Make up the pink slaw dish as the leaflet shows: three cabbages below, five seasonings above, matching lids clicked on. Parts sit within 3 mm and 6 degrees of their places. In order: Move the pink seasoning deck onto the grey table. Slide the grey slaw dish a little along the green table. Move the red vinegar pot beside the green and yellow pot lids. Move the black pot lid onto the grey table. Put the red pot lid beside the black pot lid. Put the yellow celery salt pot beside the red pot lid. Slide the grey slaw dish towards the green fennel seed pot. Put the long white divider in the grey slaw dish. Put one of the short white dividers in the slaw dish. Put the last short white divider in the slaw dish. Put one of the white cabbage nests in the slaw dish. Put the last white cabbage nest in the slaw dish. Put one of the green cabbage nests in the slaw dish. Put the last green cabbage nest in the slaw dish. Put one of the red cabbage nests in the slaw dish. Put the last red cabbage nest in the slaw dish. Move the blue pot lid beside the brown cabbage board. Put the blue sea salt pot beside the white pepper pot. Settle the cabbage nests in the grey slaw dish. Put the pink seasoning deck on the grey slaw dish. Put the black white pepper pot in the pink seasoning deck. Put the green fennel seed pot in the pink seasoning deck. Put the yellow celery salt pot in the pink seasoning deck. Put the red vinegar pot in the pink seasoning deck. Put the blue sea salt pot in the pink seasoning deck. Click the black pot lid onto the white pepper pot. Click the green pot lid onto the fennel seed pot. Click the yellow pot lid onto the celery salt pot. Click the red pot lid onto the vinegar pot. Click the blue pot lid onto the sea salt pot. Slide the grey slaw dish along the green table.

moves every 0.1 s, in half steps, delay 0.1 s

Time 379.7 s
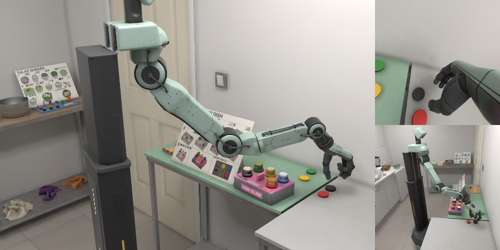C519 R649704652500600500598500521047t519523648i531590650m508590650r487548580e535656637

R491550535500502500500
R492548529
R496542517
R498536506
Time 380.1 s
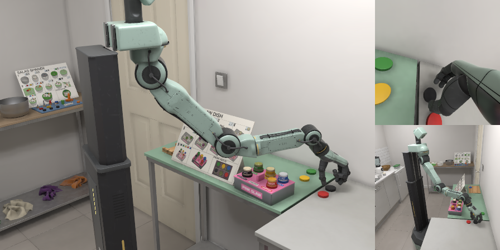C519 R648714659500600500598500520049t519522648i531591650m508591650r487548580e533657640

R499530502
R500516500
hold
hold
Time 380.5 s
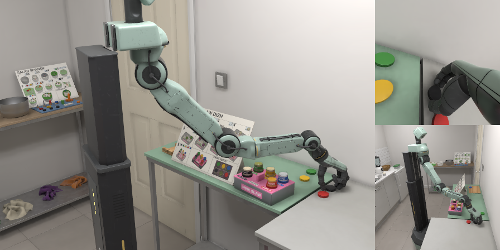C519 R647719659500600500598500520049t519522648i531590650m508590650r487548580e533657640

Rt500502500i500499500m500498500
Rt500505500i500495500m500495500
Ri500492500
Ri500495500m500495500
Rt500503500i500495500m500495500
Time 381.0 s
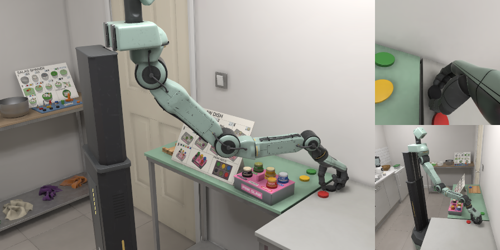C519 R647719659500600500598500520041t519526648i531585650m508586650r487548580e533657640

Rt500499500i499500500m500499500
Rt501503500i499498500r500500499
Rt501505499m500500499r500500496
R500498500t501506499i500497499m500498499
R499478502r500500496
R496452502m500497500r500500497
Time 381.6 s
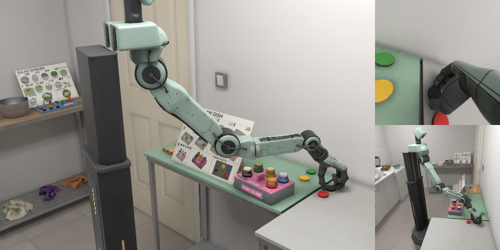C519 R647719659500600500598500520039t520527648i531584650m508585650r487548577e533657640

R483428503500502500500r500500497
R467418502t500505500r500501497
R449430504502504501500
R434448508501508503500
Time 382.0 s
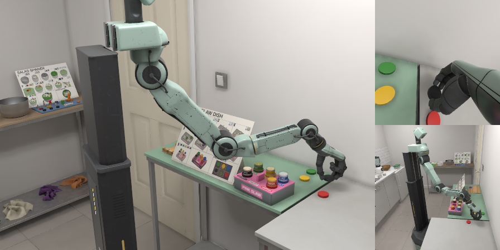C519 R644705660501600500598499519039t520526648i531584650m508584650r487549573e530660640

R420462511499510502500
R407474512499510502500
R396484511501510503500
R393486511501510503500
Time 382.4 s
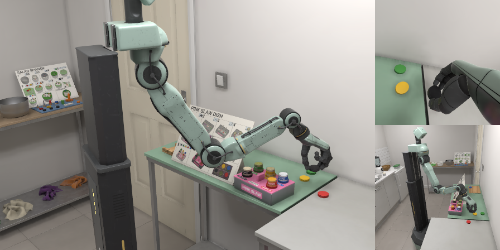C519 R626695662501600500599499512039t519526649i531584650m508584650r487549572e517670641

R394486513499512504500
R394488513499512504500
R394488513501512503500
R394486513501510503500
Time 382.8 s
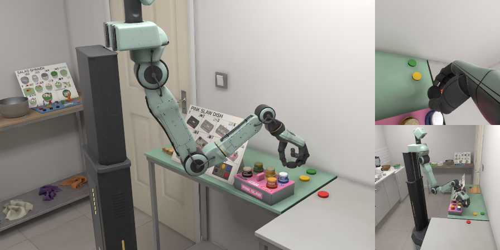C519 R603692665501600500600499503039t519526649i531584650m508584650r487549572e499678642

R394486513499510504500
R394486513498512503500
R394488513498512503500
R396492511501510503500
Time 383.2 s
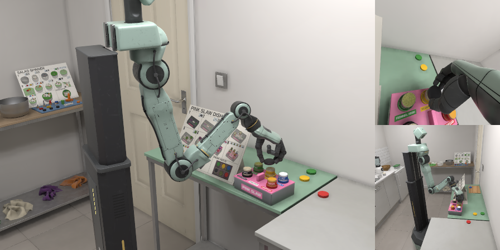C519 R579688667501600500600499494039t519526649i531584650m508584650r487549572e483682640

R411502509501508503500
R442520506
R472526505
R491516503501502503500
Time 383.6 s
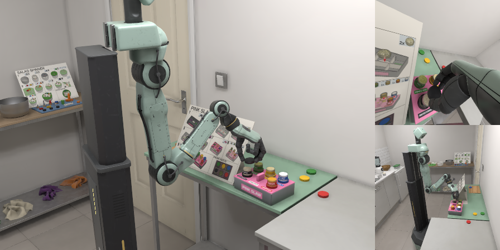C519 R560689670501600500599499488039t519526649i531584650m508584650r487549572e469684636

hold
R500502500501500503500
hold
hold
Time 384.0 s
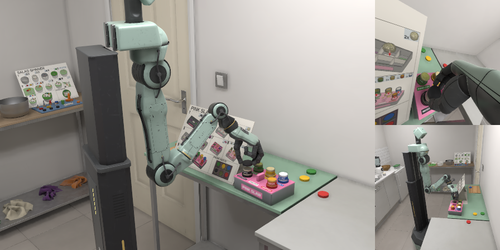C519 R559691670500600500599500487039t519526649i531584650m508584650r487549572e468684635

hold
hold
R498508499498500499500t499505499i500498500r500501499
R498518499
R498520499
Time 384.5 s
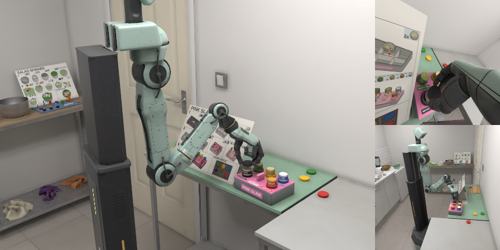C519 R559692670500600500599500488039t519526649i531584650m508584650r487550572e468684635

R500516500
R500514500
R500514500
R500510500
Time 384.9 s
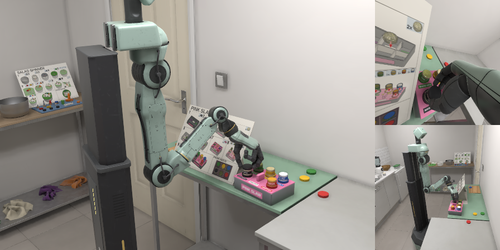C519 R559696670500600500599500487039t518527649i531584650m508584650r487550571e465684634

hold
R500506500500498500500
hold
R498506499500500500500
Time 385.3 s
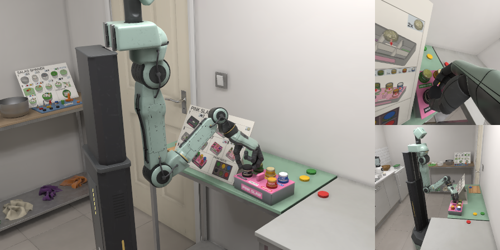C519 R559696670500600500599500488039t518526649i531584650m508584650r487550571e465684634

Rt501509499i499496500m500497499r500500501
Rt502520495i499491498m500491497
Rt504533490i498484496m499485494r499500500
Rt505537487i498482494m499482493r500500498
R500506500t505537487i497481494m499481493r500501497
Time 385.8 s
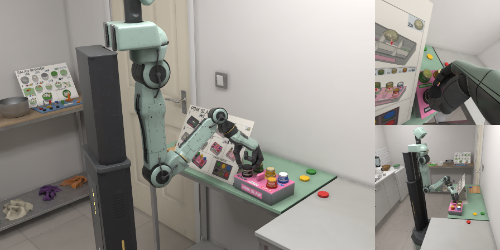C519 R559696670501600500599499488036t518528648i531583650m508584649r487550572e464684633

R500512500i497481495r500501497
R500518500m500482494
R500522500
R500524500
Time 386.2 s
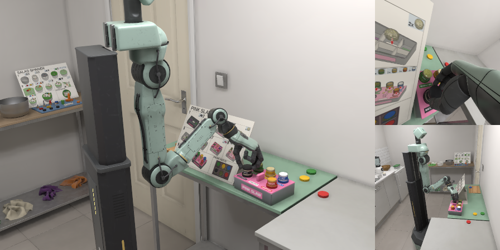C519 R559696670501600500599499488036t519529648i531583650m507583649r486551568e464684633

R500526500
hold
R500526500
hold
R500520500
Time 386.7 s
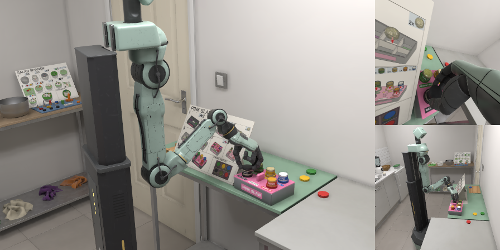C519 R559697670502600501599498488036t519528648i531583650m508583649r486551568e463684633

R500512500
R500508500
R500504500
R500504500
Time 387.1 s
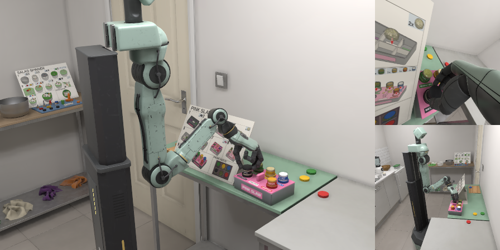C519 R559697670501600500599499488036t519529648i531583650m508583649r486551568e464684633

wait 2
R500504500t502519496i499490498m500491498
Rt500500499i500499500m500499500
Rt500499500i500501500m500501500
hold
Rt500501500i500501500m500501500
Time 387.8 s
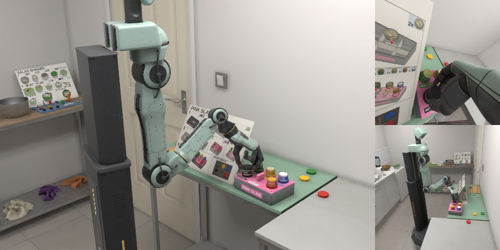C519 R559697670501600500599499488040t519526648i531584650m508585650r486551568e464684633

Rt501500500i500501500m500501500
R500500500t500496500i500505500m500505500r500500501
R500496500t501494501i499507500m500507500r500498505
R503478499r500499506
R511456502t501498501i500502500m500501500r500499507
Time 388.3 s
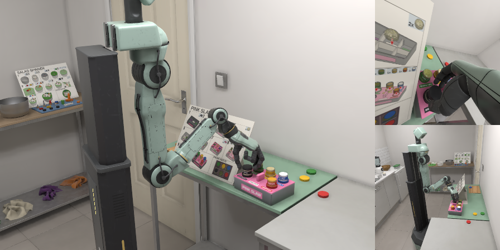C519 R559696670500600500599500488050t519522648i531590650m508591650r486550571e464684633

R540446513499502502500t500501500r500499506
R571446524499506504500i500499500r500498505
R591462531
R597478532499504502500
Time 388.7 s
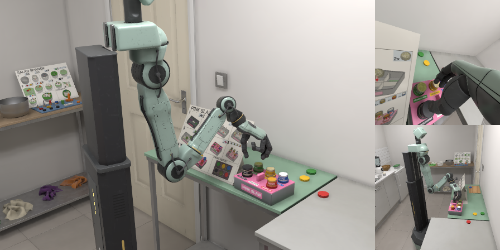C519 R570684673499600500599501486051t519521649i531591650m508591650r486548579e479683641

R598490531499504502500r500500501
R598498531
R598510531
R599522529501500496500
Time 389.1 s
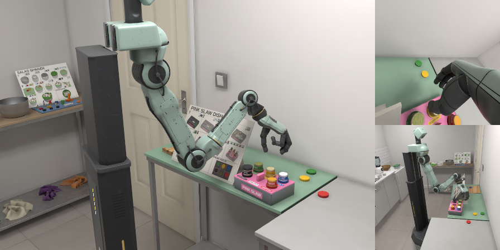C519 R592683680497600499599503484050t519522649i531591650m508591650r486548580e499677650

R597530528
R593536527502498494500
R591540526
R591544526
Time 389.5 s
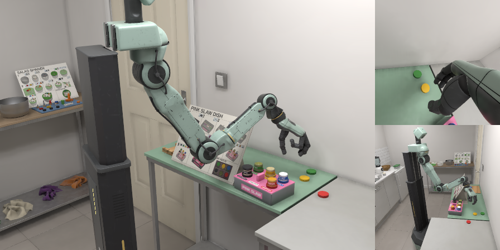C519 R614690686498600499599502485050t519522649i531591650m508591650r486548580e512670655

R587544525501498496500
R581544524
R564536520
R544526513502500494500
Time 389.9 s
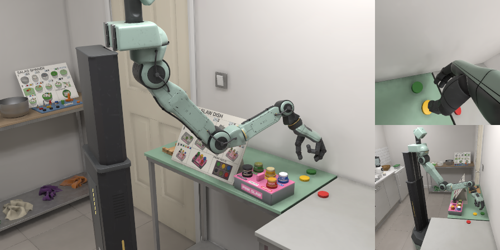C519 R633699691498600499599502485050t519522649i531591650m508591650r486548580e524661659

R523514506
R506506502
hold
hold
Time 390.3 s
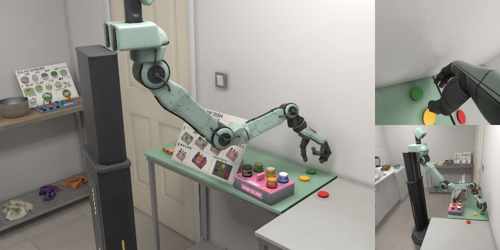C519 R637702692500600499599500485050t519522649i531591650m508591650r486548580e528658660

hold
hold
hold
R502514511
R503528524
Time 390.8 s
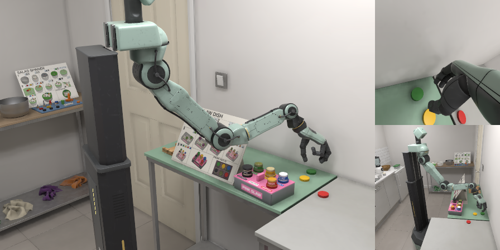C519 R637702692501600500599499485050t519522649i531591650m508591650r486548580e528658660

R503542534
R504550537502498501500
R504548527
R503542514
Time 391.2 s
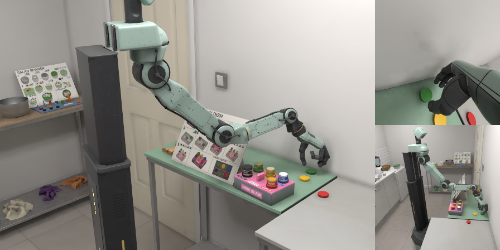C519 R638711699500600500599500486050t519522649i531591650m508591650r486548580e529655663

R500536507
R499530502
R500516500
R500506500
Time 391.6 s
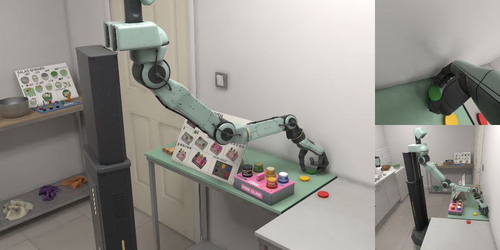C519 R638719701500600500599500486050t519522649i531591650m508591650r486548580e530654664

hold
hold
Rt500503500i500496500m500497500
Rt500505500i500494500m500493500
Rm500495500
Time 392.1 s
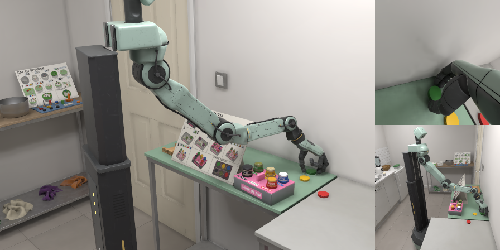C519 R639719701500600500599500486048t519523649i531589650m508589650r486548580e530654664

Rt500505500i500494500m500495500
Rt500504500i500495500m500496500
R500502500t500501500i500499500m500499500
Rt500505499i500498499m500499499r500500498
Rr500500496
R497492498t500507499i500496499m500497499
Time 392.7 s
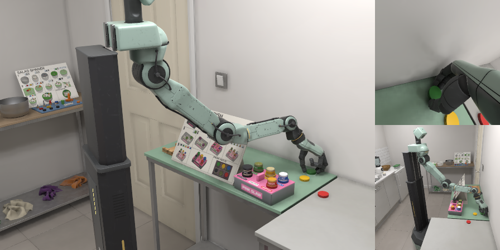C519 R639719701500600500599500486040t519525649i531584650m508584650r486548579e530654664

R492472494500498500500r500500496
R484452491500496500500
R470440487500492500500t501506499r500501497
R461438483500490500500
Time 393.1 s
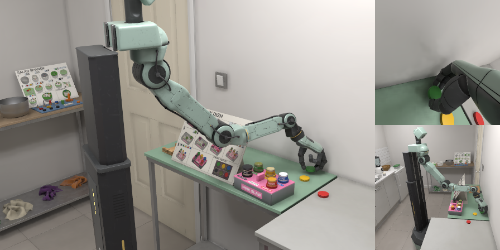C519 R636714700500600500599500488038t519526649i531583650m508584650r486548574e528657663

R453438480499490502500
R444440479499490502500r500501498
R434442479501490503500
R424444480501490503500
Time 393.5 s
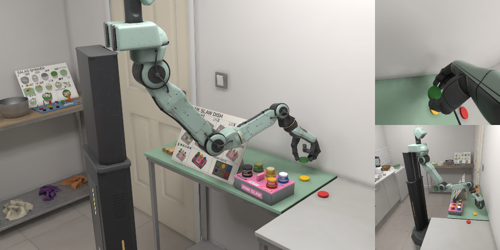C519 R626700696501600500600499495038t520526649i531583650m508584650r486549572e519665658

R420446479499490502500
R417452480499492502500
R415460478499494504500
R414468477499492504500
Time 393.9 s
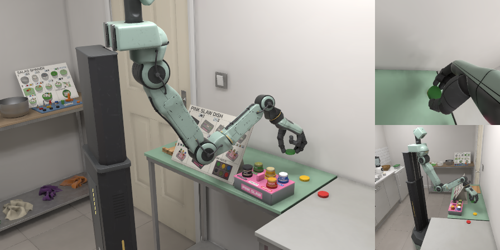C519 R608688692501600501600499502038t520526649i531583650m508584650r486550571e509672654

R412482473498492503500
R408500471499492502500
R411518471499490502500
R420532472499490502500
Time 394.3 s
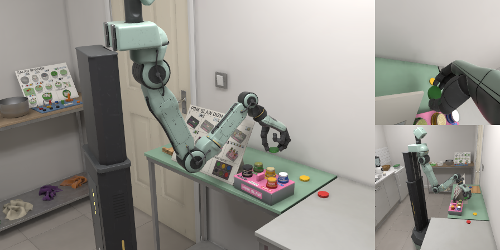C519 R588684686501600500600499508038t520526649i531583650m508584650r486550571e496678649

R440534478
R460528485501496503500
R478516493
R494506498
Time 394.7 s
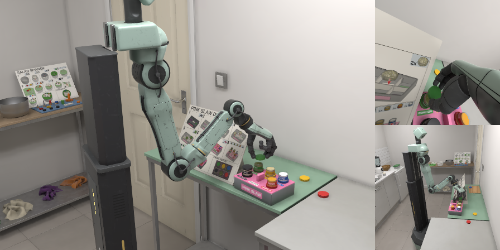C519 R574690681501600500599499514038t520526649i531583650m508584650r486550571e481683642

R500502500499500502500
hold
hold
hold
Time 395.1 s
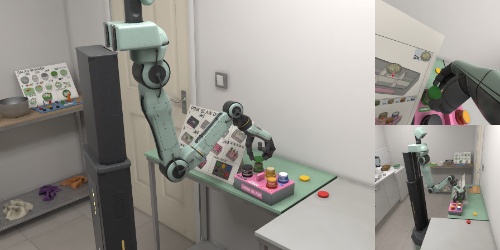C519 R573691681500600500599500514038t520526649i531583650m508584650r486550571e480683641

hold
R500508500
R500516500
R499518502
R497516501
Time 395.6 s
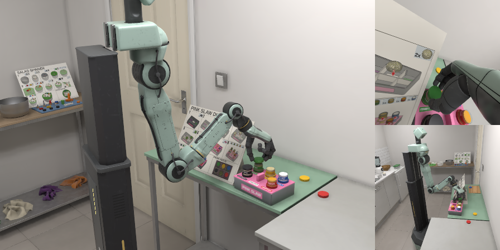C519 R573693681500600500599500514038t520526649i531583650m508584650r486550571e480683641

R498514499
R500514500
hold
R500504500
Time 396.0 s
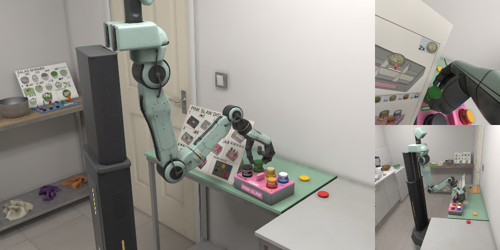C519 R573696681500600500599500514038t520526649i531583650m508584650r486550571e478683640

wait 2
Rt502515497i499493498m500493498r500500501
Rt503528493i498487497m500487496
Rt504539487i497481495m499482494r500501499
Rr500501497
R500508500
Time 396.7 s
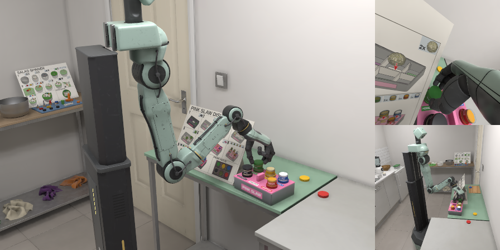C519 R573696681500600500599500514036t520528648i531582650m508583649r486551571e478683640

R500514500r500501498
R500520500
R500522500
R500524500
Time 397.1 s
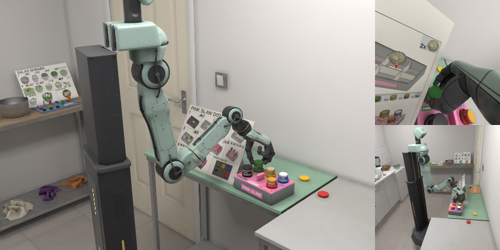C519 R573697681500600501599499514036t520528648i530582650m507583649r486552568e477683640

R501526498
R501526498499500502500
hold
R500522500
R500516500
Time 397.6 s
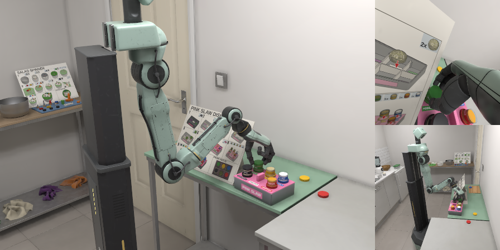C519 R573697681501600501599499514036t520528648i530582650m507583649r486552568e477683640

R500510500
R500504500
R500504500
R500504500
